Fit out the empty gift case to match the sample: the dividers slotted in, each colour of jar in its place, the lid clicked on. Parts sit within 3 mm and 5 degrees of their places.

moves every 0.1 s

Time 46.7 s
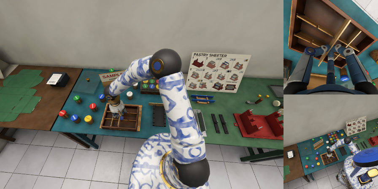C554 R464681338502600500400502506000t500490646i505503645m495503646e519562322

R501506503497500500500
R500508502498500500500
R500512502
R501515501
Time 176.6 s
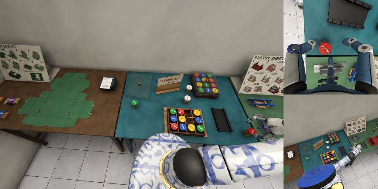C554 R669674315480595524541486590070t500457647i537521647m463521647e618579266

hold
hold
R503505502501500499500
R505511504
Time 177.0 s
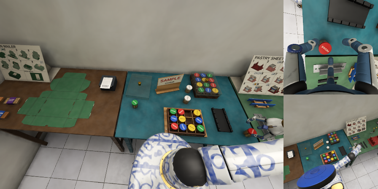C554 R671676315481595525541485590070t500457647i537521647m463521647e618579266

R503515503
R500515501500500499500
R500512500
R500510500
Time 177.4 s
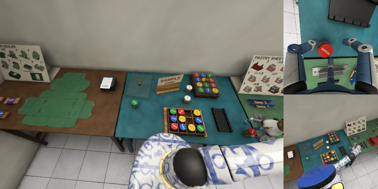C554 R671682316481595525541484590070t500457647i537521647m463521647e620583267

hold
R499501501
hold
R500500500
Rt500510500m507496500
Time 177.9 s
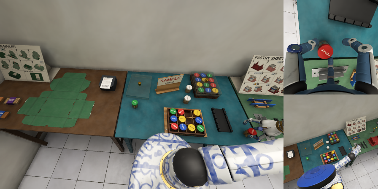C554 R671683316481595525541484590070t500457647i537521647m463521647e620584267

Rt500511500
hold
Rm507496500
Rm507496500
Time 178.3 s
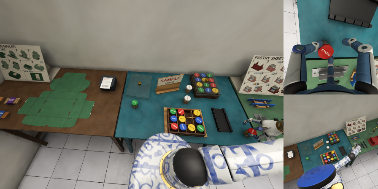C554 R671683316481595525541484590058t500467647i537521647m469518647e620584267

hold
Rt500502499m507496499
Rm508494498
Rt500504498m508493497
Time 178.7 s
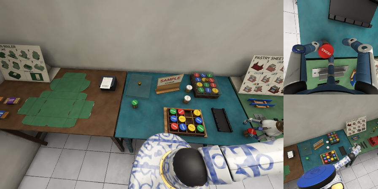C554 R671683316481595525541484590056t500466647i537521647m474517647e620584267

Rt500506498m507491497
Rt500508498m506490497
hold
hold
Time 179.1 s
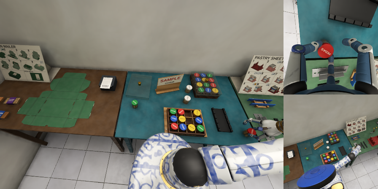C554 R671683316481595525541484590055t500466647i537521647m475516647e620584267

R498489501
R494479502
R482474506500498500500
R469474511500496500500e485469496
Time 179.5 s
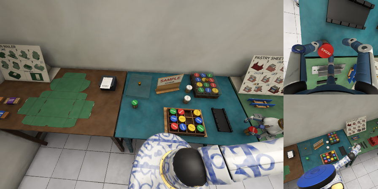C554 R667676317481595525540484590055t500466647i537521647m475516647e617577267

R459478514500495500500
R454482516500495501500
R452485517500495501500
R451488517500494501500
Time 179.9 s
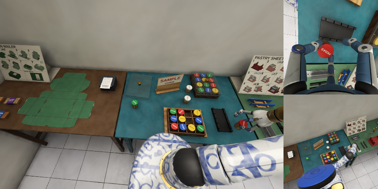C554 R648668323480595523533484593055t500466647i537521647m475516647e608563267

R450490517500494501500
R450491517500494501500
R451492517500494501500
R450494518500495501500
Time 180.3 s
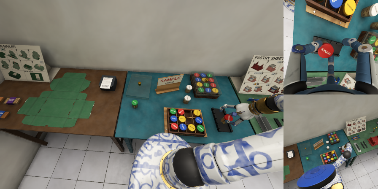C554 R626664330478595521525484596055t500466647i537521647m475516647e599553270

R450495518500495501500
R450495518500494501500
R450496517500494501500
R450498517501494500500
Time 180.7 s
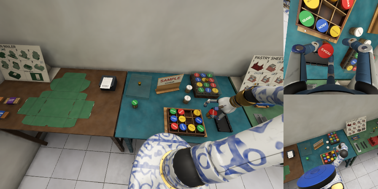C554 R604662337476595519517485597055t500466647i537521647m475516647e590547274

R453499516501495500500e487493509
R456500515500496501500e490496509
R463501513500496501500
R470502510500497501500
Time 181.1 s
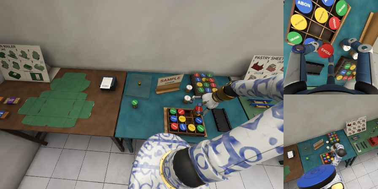C554 R585662343475595518511485598055t500466647i537521647m475516647e585544279

R479503507
R486504505500499500500
R493503503
hold
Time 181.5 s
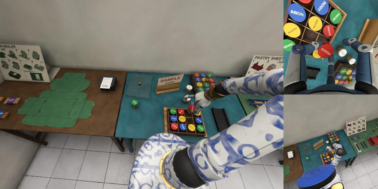C554 R578664346475595517509485598055t500466647i537521647m475516647e583544281

hold
hold
hold
R501502500499500501500
R502505501497500502500
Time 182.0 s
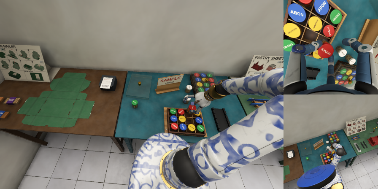C554 R578664346474595517509485599055t500466647i537521647m475516647e584544282

R502515502
R500524501
R499527500
R500527499
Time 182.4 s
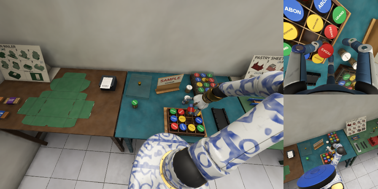C554 R579673346473595515509488599055t500466647i537521647m475516647e589550287

R500522500
R500515500
R500508499
hold
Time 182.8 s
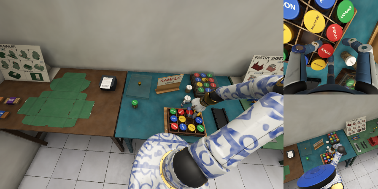C554 R579680346473595515509487599055t500466647i537521647m475516647e592554291

hold
hold
hold
R500500502
R499501503
